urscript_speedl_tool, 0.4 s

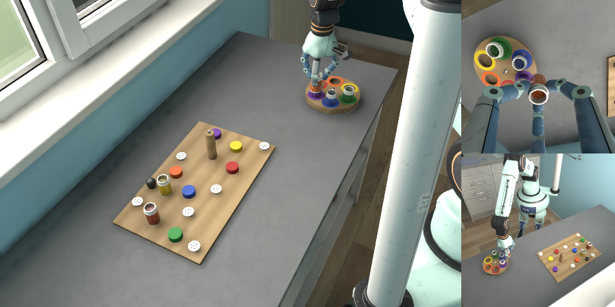R 206 724 989, 0 100 1, -98 0 -19, 28, tips 0 -22 146, 20 11 146, -18 10 146. Base. Camera 854, -5 72 69, 100 6 0

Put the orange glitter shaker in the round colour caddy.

speedl(in_tool([-0.152, -0.178, 0.005, -0.01, 0.01, -0.04]), a=5)
rq_move(232)
set_thumb([0.000, 0.000, 0.000])
set_index([0.000, -0.002, 0.000])
set_middle([0.000, 0.000, 0.000])
set_base([0.000, 0.000, 0.000])
